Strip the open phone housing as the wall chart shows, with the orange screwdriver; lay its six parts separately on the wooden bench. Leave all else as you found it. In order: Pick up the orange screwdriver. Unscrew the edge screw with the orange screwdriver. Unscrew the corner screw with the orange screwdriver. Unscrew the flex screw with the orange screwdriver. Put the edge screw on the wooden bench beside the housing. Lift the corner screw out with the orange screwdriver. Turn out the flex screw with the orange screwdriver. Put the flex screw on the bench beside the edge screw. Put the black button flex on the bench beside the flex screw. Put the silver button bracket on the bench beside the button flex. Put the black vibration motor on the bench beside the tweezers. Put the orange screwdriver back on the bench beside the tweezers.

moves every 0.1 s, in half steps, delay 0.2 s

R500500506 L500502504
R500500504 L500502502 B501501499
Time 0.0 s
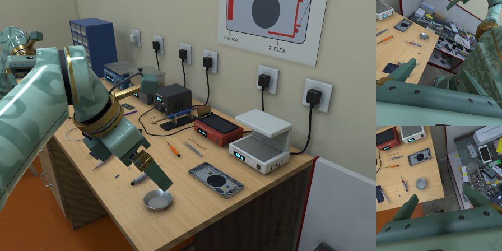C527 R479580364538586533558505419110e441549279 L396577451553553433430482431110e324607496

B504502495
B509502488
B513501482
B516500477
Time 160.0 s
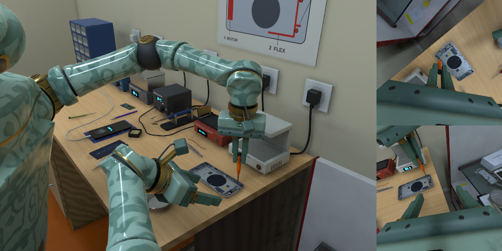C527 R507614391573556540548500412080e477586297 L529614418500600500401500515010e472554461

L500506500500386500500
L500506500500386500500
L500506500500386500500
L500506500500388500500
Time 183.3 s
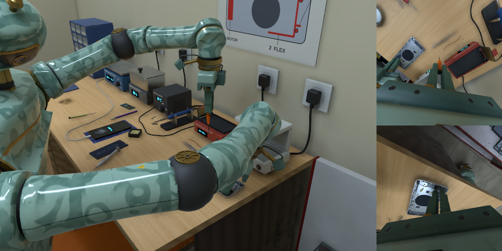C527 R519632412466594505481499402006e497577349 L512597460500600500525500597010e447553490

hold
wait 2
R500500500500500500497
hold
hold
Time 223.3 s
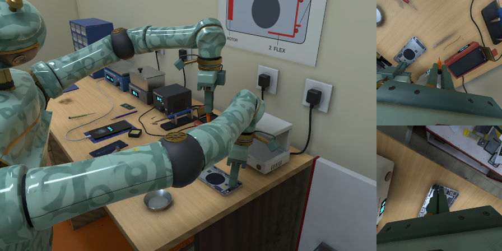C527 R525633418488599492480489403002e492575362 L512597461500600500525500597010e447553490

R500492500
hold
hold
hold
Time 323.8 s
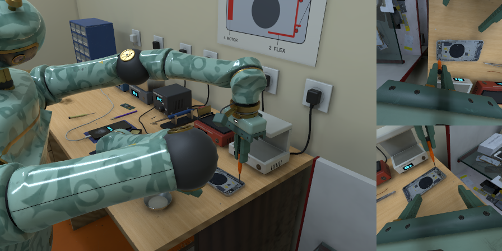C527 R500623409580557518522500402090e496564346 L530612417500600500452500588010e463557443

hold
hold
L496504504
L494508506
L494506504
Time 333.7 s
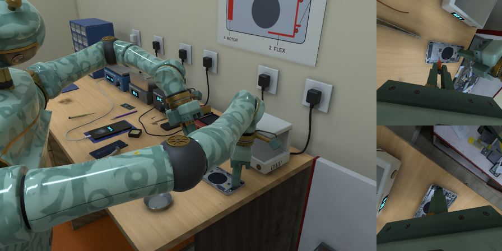C527 R527633418492600494490494401000e493575359 L502617438532587463557451434010e433562508

hold
hold
hold
hold
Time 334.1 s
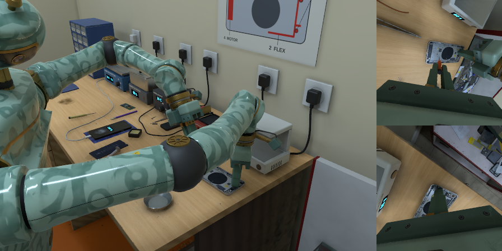C527 R527633418492600494490494401000e493575359 L502617438532587463557451434010e433562508

R500498500
R500494500500500500510
R500494504498502502507
R498496506496502502500
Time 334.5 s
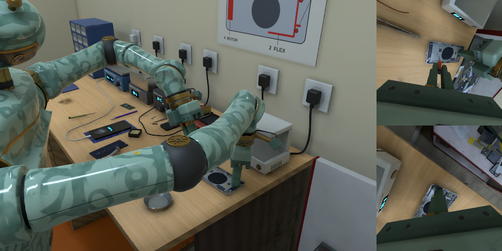C527 R527632418492600494490494401000e493575359 L502617438532587463557451434010e433562508

R498498506
hold
L500500498
hold
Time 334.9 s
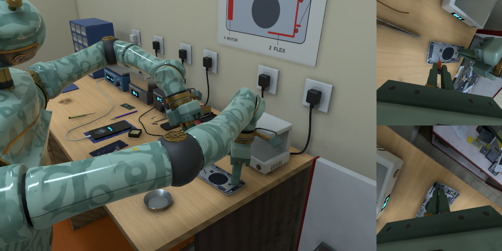C527 R527632419491599493490492401004e492575362 L502617438532587463557451434010e433562508

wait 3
R500490498
R500480500
R500474500
R500476500
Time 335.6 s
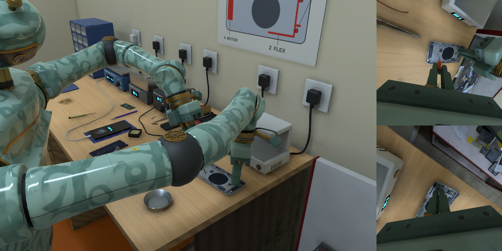C527 R527631419491599493490492401004e492575362 L502617438532587463557451434010e433562508

R500486500
hold
hold
hold
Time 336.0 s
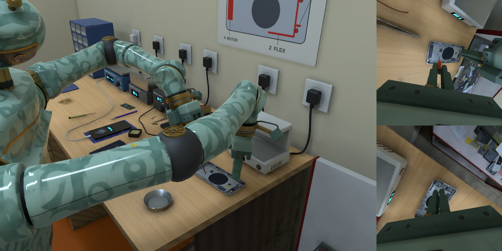C527 R527627419491599493490492401004e492572363 L502617438532587463557451434010e433562508

hold
R500504500502494500500
R502508502506486502500
R504510502508484501500
R504512502508484500500
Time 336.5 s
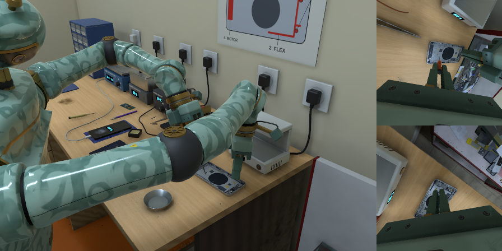C527 R527627419491599493493493401004e492573362 L502617438532587463557451434010e433562508

R502512502508482500500
R502512502508484501500
R502512502504490502500
R500510500502496500500
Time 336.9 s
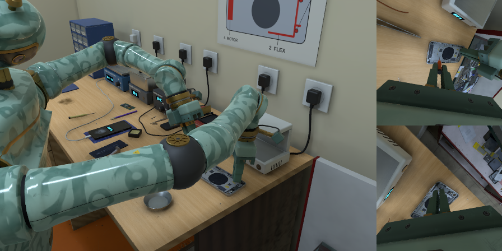C527 R528630420491600498505499400004e493575360 L502617438532587463557451434010e433562508

hold
R500502498
hold
hold
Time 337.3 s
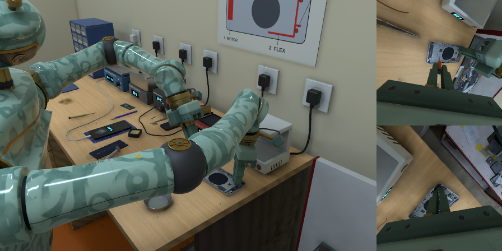C527 R528631420491600500508500400004e493577359 L502617438532587463557451434010e433562508

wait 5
R500500502
R500502502
R500504500
R500504498
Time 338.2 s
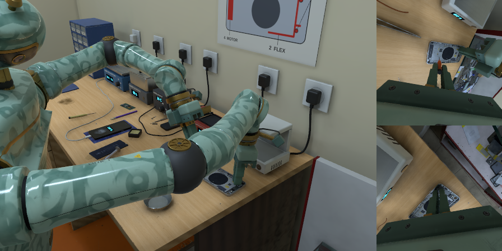C527 R528632420491600500508500400004e493577360 L502617438532587463557451434010e433562508

R500506498498500500500
hold
hold
hold
hold
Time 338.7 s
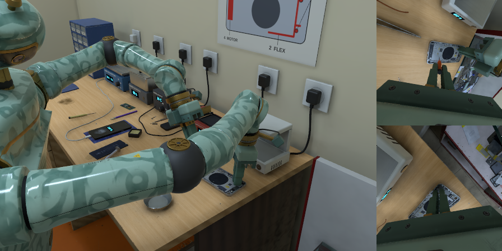C527 R528632420491600499508500400004e493577360 L502617438532587463557451434010e433562508

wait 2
R500502500
R500498500
R500498498
hold
R500502498
R500506500
hold
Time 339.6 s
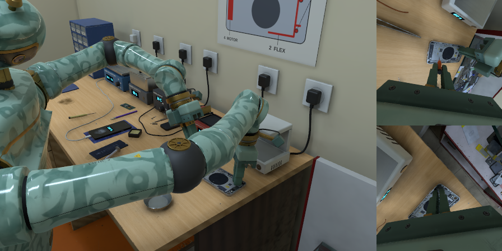C527 R528632420491600499508499400004e493577360 L502617438532587463557451434010e433562508

hold
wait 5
R500502500500500500497
hold
hold
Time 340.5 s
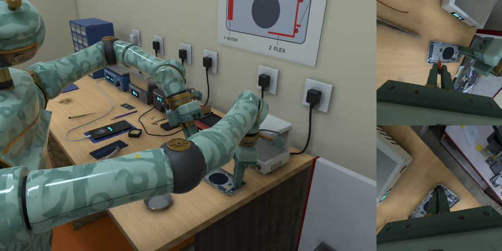C527 R528633420491600499508499400004e493577360 L502617438532587463557451434010e433562508

hold
hold
R498502500500500500509
hold
hold
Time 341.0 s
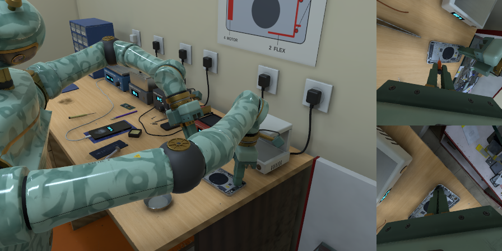C527 R529633420491600499508499400002e493577360 L502617438532587463557451434010e433562508

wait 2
R500500500
hold
R500498500
R498496500
hold
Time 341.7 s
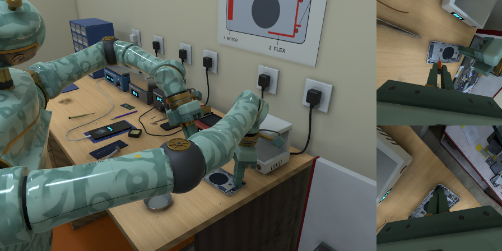C527 R529633420491600499508499400002e493577360 L502617438532587463557451434010e433562508

R500496498
R500496498
R500494500
hold
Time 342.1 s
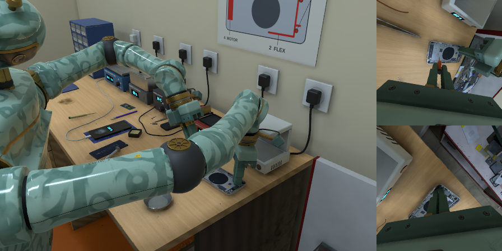C527 R528632420491600499508499400002e493577360 L502617438532587463557451434010e433562508

hold
hold
R500500500500500500505
hold
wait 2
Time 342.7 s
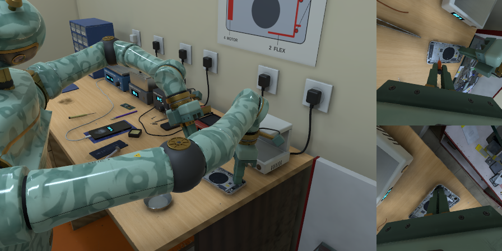C527 R529632420491600499508499400002e493577360 L502617438532587463557451434010e433562508

hold
L500500500
L500502500
L500504500
hold
L500506500
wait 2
L500506500
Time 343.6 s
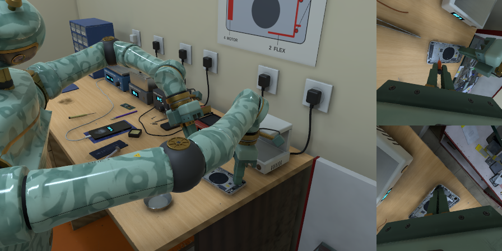C527 R529632420491600499508499400002e493577360 L502617438532587462556450434010e433563508

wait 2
R500498500498494500500
R500498498496488498500
R500498498494486498500
R500496498496486500500
R500496500500486500500
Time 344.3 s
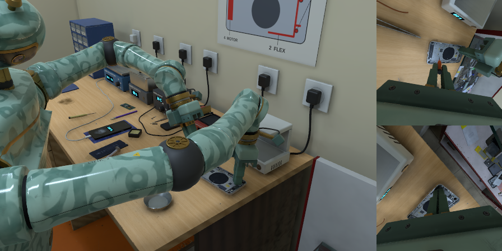C527 R529632420492600497512498401002e492577361 L502617438532587462556450434010e433563508

R502498498506486502490
R502502498508488501500
hold
hold
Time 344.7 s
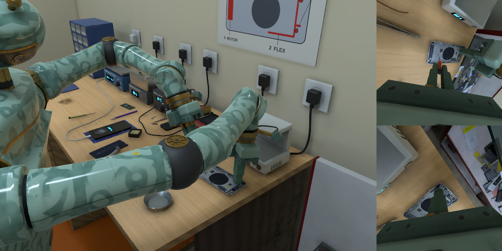C527 R529631419492600496522498403000e492577362 L502617438532587462556450434010e433563508

L500500500500500500500
hold
hold
hold
hold
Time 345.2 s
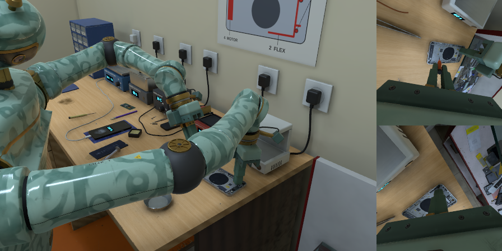C527 R529632419492600498525500403000e493577360 L502617438532587462556450434010e433563508

R500496500500504500500
R498494500500510500510 L500498500
R498496502500516500507
R498498502500518500500 L500496500
R498500502500516500500
R500502500500512500500
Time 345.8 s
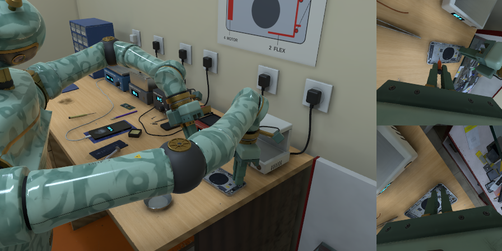C527 R529631419492600498518500402010e493577360 L502617438532587462556450434010e433563508

R500504500
hold
hold
hold
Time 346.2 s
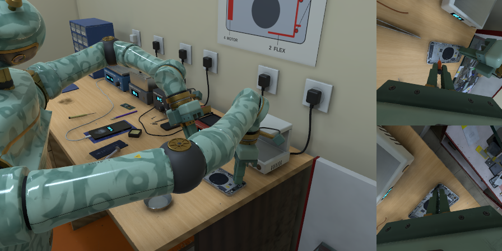C527 R529631420491600499510500400004e493577360 L503617438532587462556450434010e433562508

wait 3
R496490492502500496505 L498492500
R493478484501498490521 L498486500502504498500
R486476467503498478500 L500486498507520492500
R477480453506498468516 L500494498513538483500
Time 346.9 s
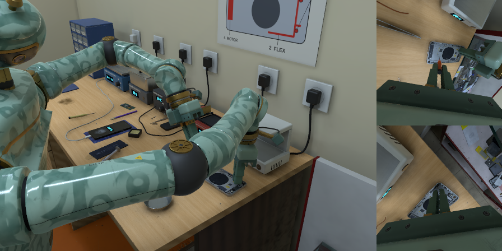C527 R528630419494600500510500401018e493577358 L502616438532587462556450434010e432562508

R468484444508496461500 L500500500521552477500
R462484442507494457513 L500500500524564472500
R455486459507494453500 L500498500526574468500
R451492483507494453514 L500498500528578466500
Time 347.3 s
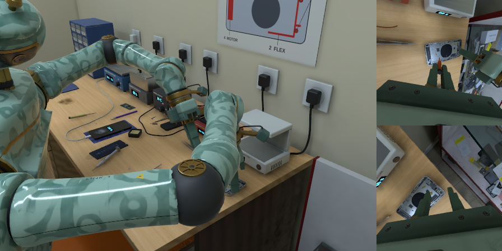C527 R523626409518598504513501401053e498574339 L502615438532587463527454416010e432561508

R448494505507494451500 L500498502532584464500
R449494513507496451513 L502496500534588462500e504484494
R447494515507496451500 L512492493536590466500
R447492515507494449509 L523488485540592469500
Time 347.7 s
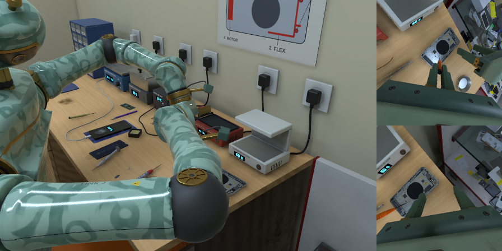C527 R513624406551586510517502402080e499571329 L503614438532587462465474410010e432561508

R451492513507494455500 L535486476545596475500
R459494511506496464500 L544486471547598481500
R472496506504498476500 L554488465547598487500
R488498503 L560490460546598493500
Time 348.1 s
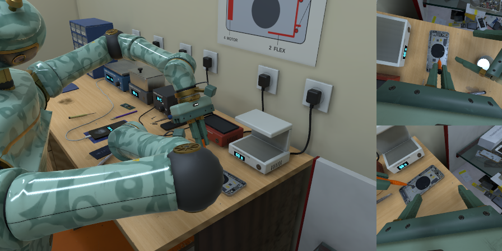C527 R503623409575564517521501402090e498567339 L508612435526591469413508451010e439556501

L562494458542598497500
L562498460536596502500
L558502464532594506500
L550506467529590508500
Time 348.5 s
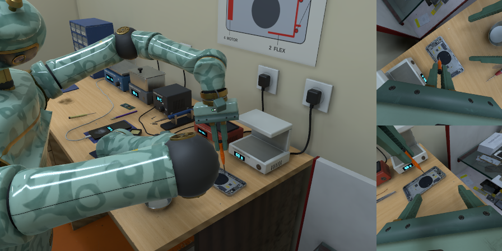C527 R500623409580557518522500402090e497566345 L520611427512598485404515523010e453550479

L538508474520582507500
L527508480512574505500
L515508491508552501500
L506504496504524500500
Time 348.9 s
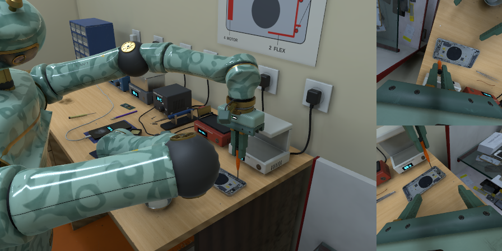C527 R500623409580558518522500402090e497566345 L530612420501600498435502576010e462555451

hold
hold
hold
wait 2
L500504502
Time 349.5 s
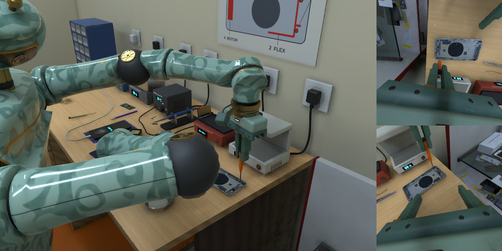C527 R500623409580558518522500402090e497566345 L531612419500600500449500586010e463558443

L502506504
hold
hold
hold
hold
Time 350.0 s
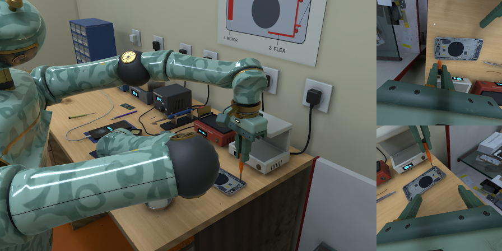C527 R500623409580558518522500402090e497566345 L531613420500600500449500586010e463559443

hold
L498500500
L498502498
L498504498500476500500
L498504498500432500500
L500504500500400500500
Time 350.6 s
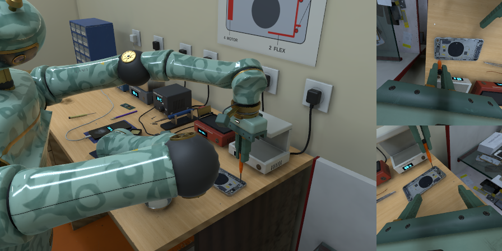C527 R500623409580558518522500402090e497566345 L531614420500600500448500585010e463559444

L500504502500390500500
L500504502500388500500
L500504502500386500500
L498504500500386500500
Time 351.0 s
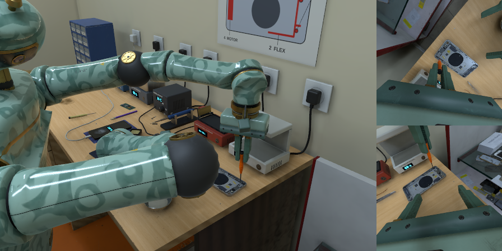C527 R500623409580558518522500402090e497566345 L531614420500600500405500532010e463559443

L498504500500386500500
L498506500500388500500
L500504502500386500500
L500504500500386500500
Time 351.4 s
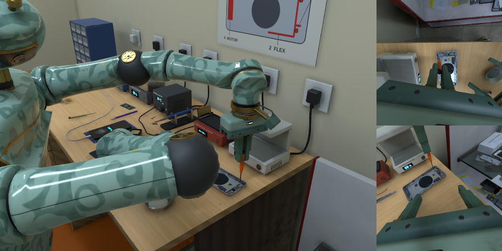C527 R500623409580558518522500402090e497566345 L531614420500600500412500452010e463559444

L498504500502386500500
L498506500502386500500
L498506500500386500500
L498504500500388500500
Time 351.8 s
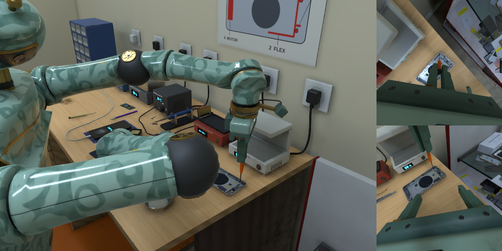C527 R500623409580558518522500402090e497566345 L531614420500600500476500403010e463559444

L498504500500388502500
L500506500500386502500
L498504500500388500500
L498504500502388500500
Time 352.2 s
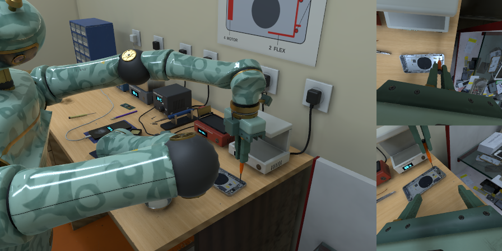C527 R500623409580558518522500402090e497566345 L531614420500600499554499416010e463558445

L500504500500388502500
L500504500500386502500
L498504500500386500500
L498502500500386500500
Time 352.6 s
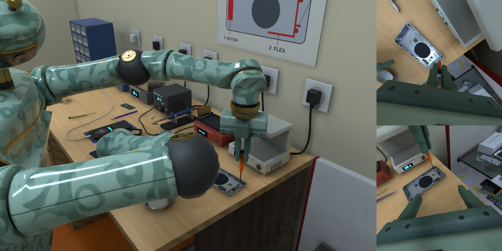C527 R500623409580558518522500402090e497566345 L531614420500600500598500482010e463559445

L500502500500386500500
L500502500500386502500
L500504500500386500500
L500502500500396500500
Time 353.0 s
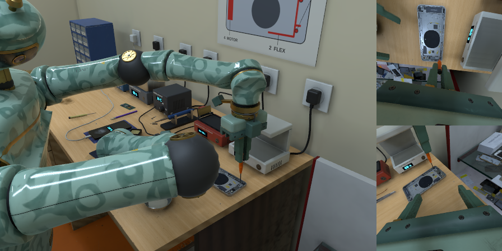C527 R500623409580558518522500402090e497566345 L531614420500600500580500560010e463559445

L500502500500414500500
L500502500500442500500
L500502500500474500500
hold
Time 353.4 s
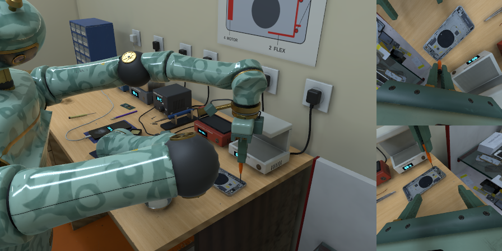C527 R500623409580558518522500402090e497566345 L531614420500600500523500597010e463559444

hold
L500502500500500500500
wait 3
L500498500
L500496500500508500500
L498496500500546500500
